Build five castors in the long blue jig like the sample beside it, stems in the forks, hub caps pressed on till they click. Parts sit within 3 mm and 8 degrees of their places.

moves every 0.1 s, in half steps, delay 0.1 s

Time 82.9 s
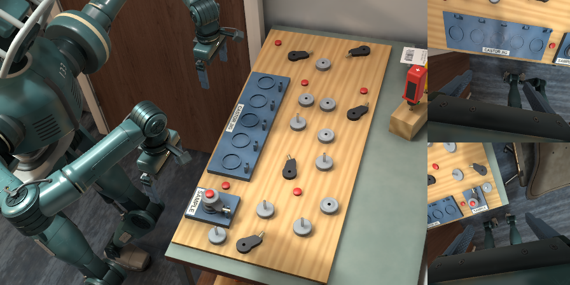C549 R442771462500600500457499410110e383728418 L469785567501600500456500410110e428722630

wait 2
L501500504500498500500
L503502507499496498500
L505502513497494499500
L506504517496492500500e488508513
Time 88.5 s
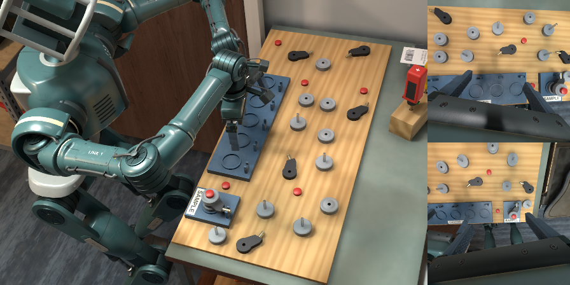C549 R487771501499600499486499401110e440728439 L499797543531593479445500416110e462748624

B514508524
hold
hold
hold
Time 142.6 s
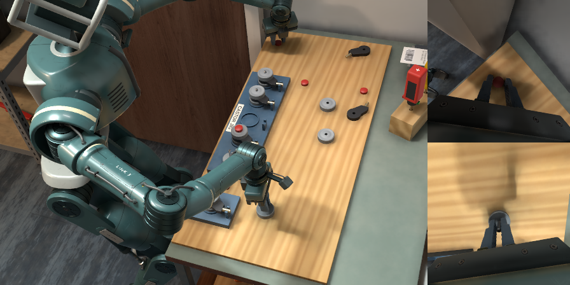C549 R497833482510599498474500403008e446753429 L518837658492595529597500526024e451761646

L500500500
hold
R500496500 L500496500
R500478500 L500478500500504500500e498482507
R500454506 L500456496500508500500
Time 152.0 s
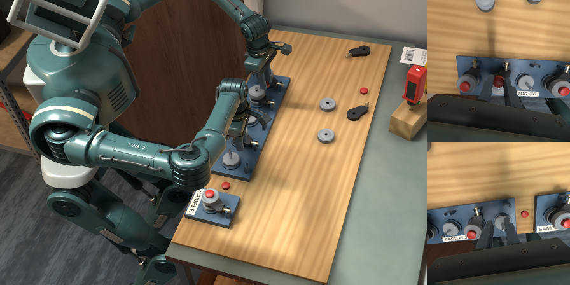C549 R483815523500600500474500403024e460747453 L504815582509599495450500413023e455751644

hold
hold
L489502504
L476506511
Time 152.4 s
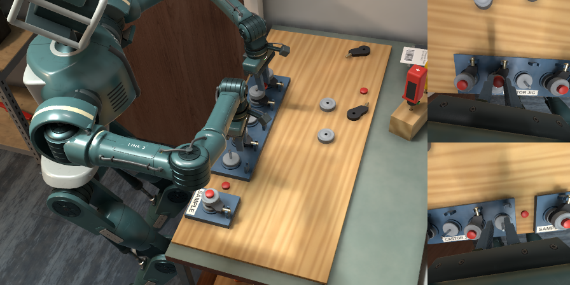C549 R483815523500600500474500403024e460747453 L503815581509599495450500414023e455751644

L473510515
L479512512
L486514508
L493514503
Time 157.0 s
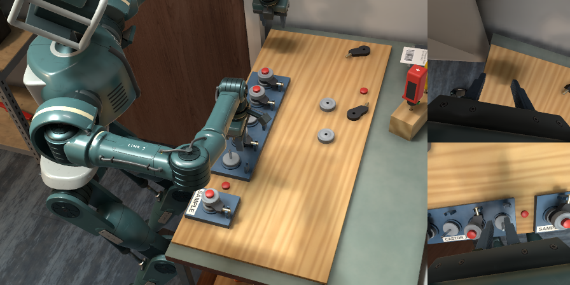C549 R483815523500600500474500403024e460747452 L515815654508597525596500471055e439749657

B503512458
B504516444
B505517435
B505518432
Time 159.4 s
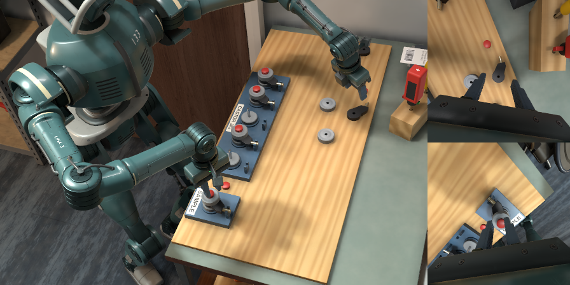C549 R463815485500600500419500441024e401747445 L570815566522597515556500417055e514749617

L501524497
L500548496
L500562494
L500560496
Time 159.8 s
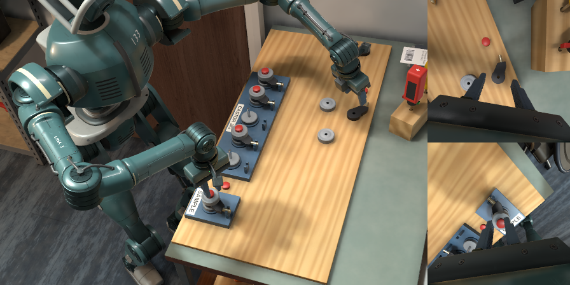C549 R463815485500600500419500441024e401747445 L570821566522597515556500417055e514751616

L499558496
L499556498
L499546498
L500534500
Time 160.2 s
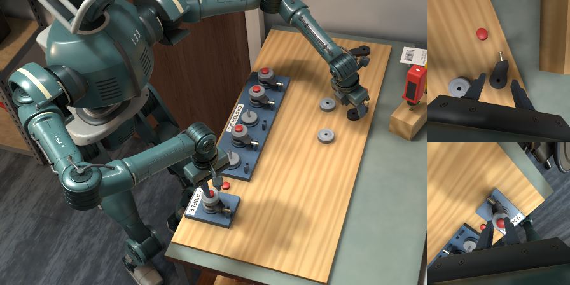C549 R463815485500600500419500441024e401747445 L570833565522597515556500417055e514756612

L500520500
L500512500500500500460
L499506498500500500460
L500502500500500500460
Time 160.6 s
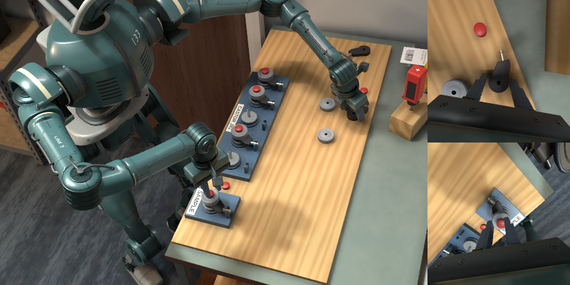C549 R463815485500600500419500441024e401747445 L571837565522596515556500417047e514758611

L500500500500500500460
L500498500500500500490
L500498500500500500490
R497500497 L500496500498500501490
R486500486 L499476498500502500500
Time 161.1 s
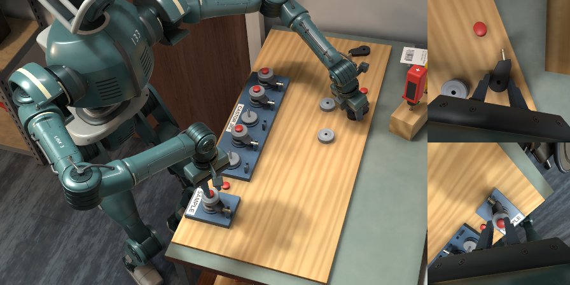C549 R463815485500600500419500441024e401747445 L570837565522597515556500417038e514758611

R474500471 L494450496500506500500e498474518
R463500461 L478434487500514500500e499468524
R459500456 L458430480500522500500
R467500464 L433440466500532500500
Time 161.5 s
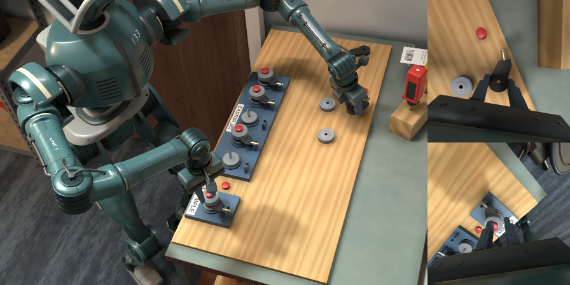C549 R458815480500600500419500441024e395747442 L569828563522597513552500414038e514754614

R477498474 L414450456500538500500
R489500487 L396464448501546502500
R496500495 L388474442501550502500
L385484439501554502500e502494495
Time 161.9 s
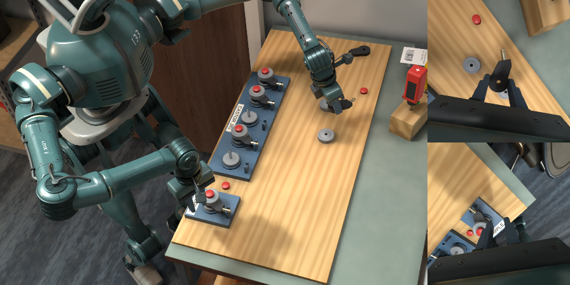C549 R453815474500600500419500441024e388747439 L551817555526596507526500404038e513750620

L383490440501556502500e505496485
L381496441499558503500e507500474
L380500439499558503500e510502466
L380500439501556502500
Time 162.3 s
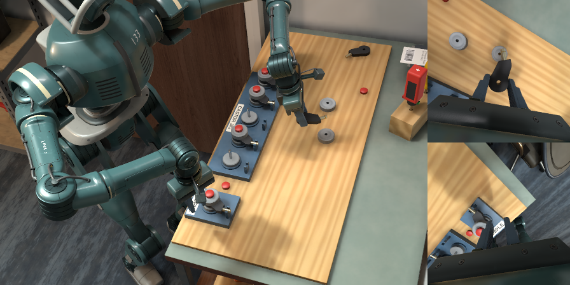C549 R453815474500600500419500441024e388746439 L527815542526596497486500401038e514750618

L380500439500554500500
L382500443500550500500
L384500444499546503500e509506417
L397500450501538502500
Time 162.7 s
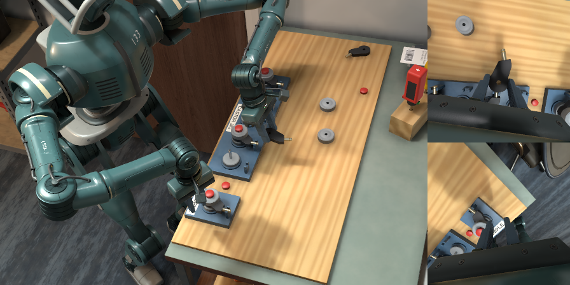C549 R453815474500600500419500441024e388747439 L502815529523596487449501414038e516752605

L413500458500528500500
L437500469498518501500
L457500478498510501500
L479500489
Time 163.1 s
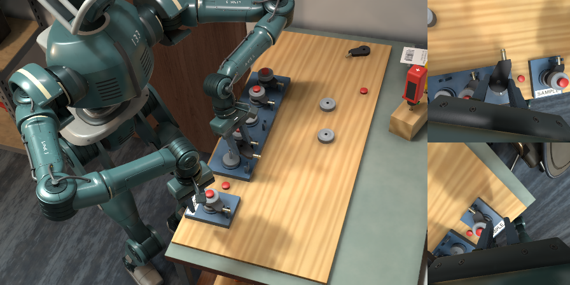C549 R453815474500600500419500441024e388747439 L483815520519596482432500427038e517753589

hold
hold
hold
hold
L490504512500498500500
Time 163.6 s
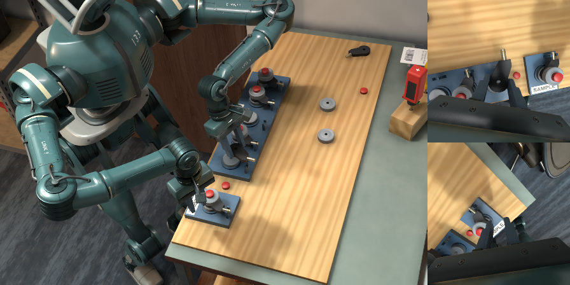C549 R453815474500600500419500441024e388747439 L481815519519596482430500428038e517754587

L479506523500496500500
L476510526500496500500
L480510521
L488512513
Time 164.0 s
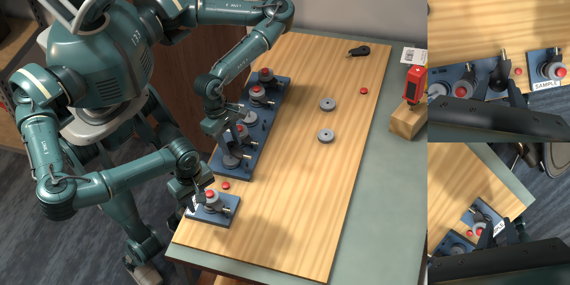C549 R453815474500600500419500441024e388747439 L477816522519596482432500427038e517755587

L494512507500498500500
L499512503
L500512500
L500512500
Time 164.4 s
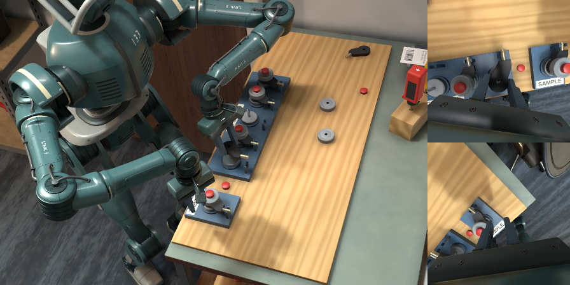C549 R453815474500600500419500441024e388747439 L476819524519596482433500426038e516757587

L500512500
hold
hold
hold
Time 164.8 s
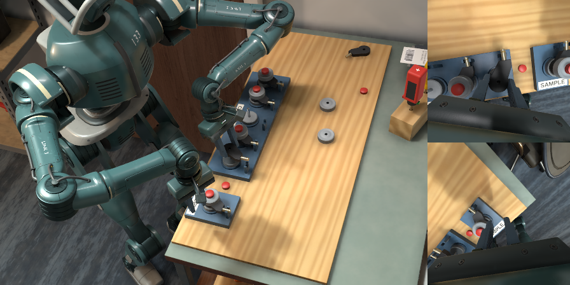C549 R453815474500600500419500441024e388747439 L476821524520596482433500426038e516758587

L500514500e499500496
L500528500
L500532500
L500528500
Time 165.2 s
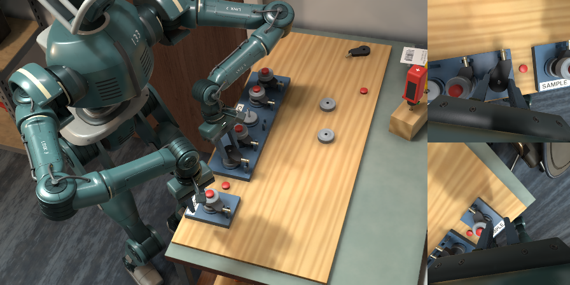C549 R453815474500600500419500441024e388747439 L476824524520596482433500426038e516759587

L500520500
L498512501500500500517
hold
hold
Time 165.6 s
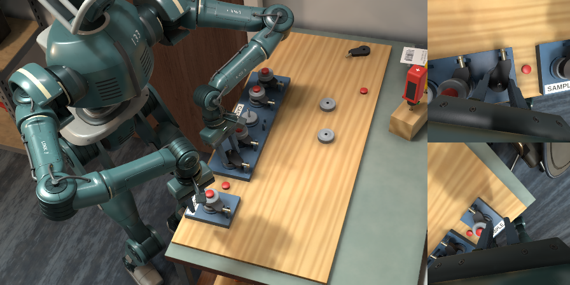C549 R453815474500600500419500441024e388747439 L476828524519596482433500426043e515761587

hold
L502496499
L502476499
L503456501500500500508
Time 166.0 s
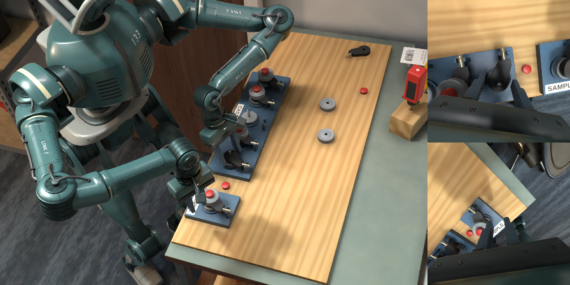C549 R453815474500600500419500441024e388747439 L476828524519596482433500426055e515761587

L512448504501500502500
L533452507503498503500
L565464518506496504500
L594478526507494506500e503464580
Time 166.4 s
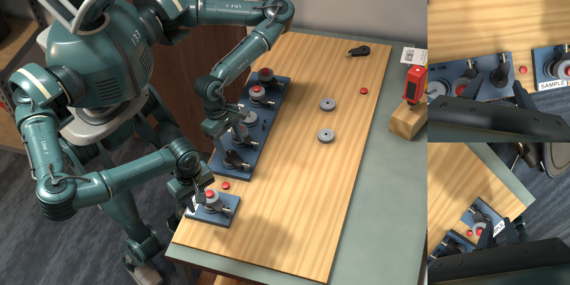C549 R453815474500600500419500441024e388747439 L479819525518597483433500426063e517756591

L611490532507490508500
L615498533507490508500
L617502532508490510500
L618502534508488510500
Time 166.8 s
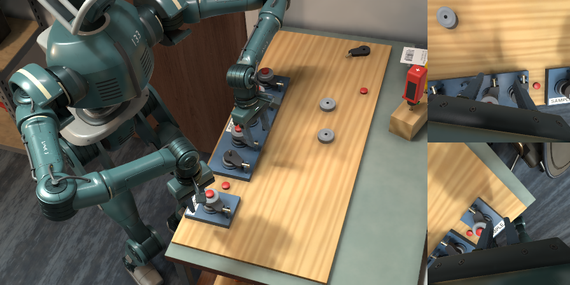C549 R453815474500600500419500441024e388747439 L500815531514598489437500422063e516750607

L618504534508488510500
L618510534508488510500e497492514
L615518533508490510500
L608526531507492508500
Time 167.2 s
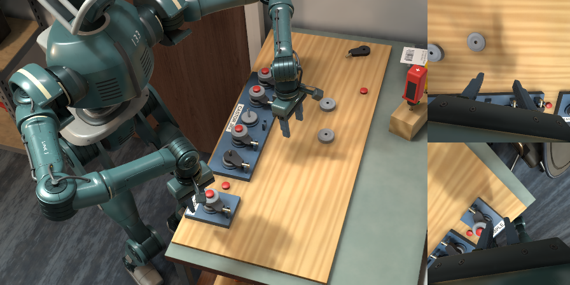C549 R453815474500600500419500441024e388747439 L525817538506600495444500417063e515749614

L589538526507492506500
L567546519504494505500
L538544511503496503500
L517536506
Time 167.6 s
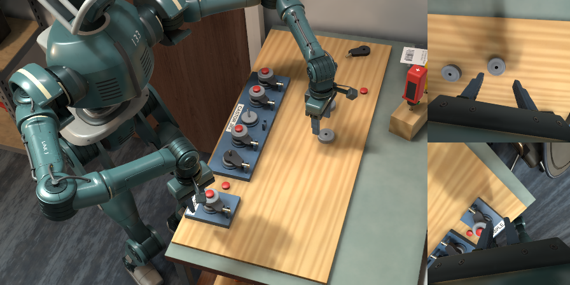C549 R453815474500600500419500441024e388747439 L544824544501600499449500414063e515752611

L504520500
L500508500
hold
hold
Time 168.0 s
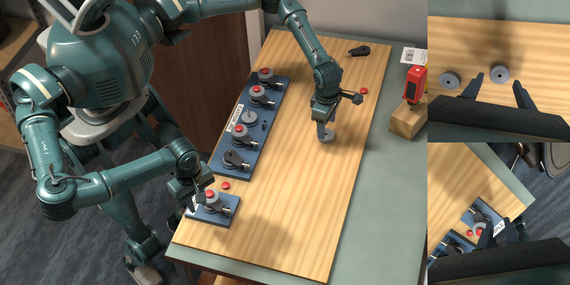C549 R453815474500600500419500441024e388747439 L546829545500600500450500413063e515753609

L499516498
L500534496
L500542496
L499536498
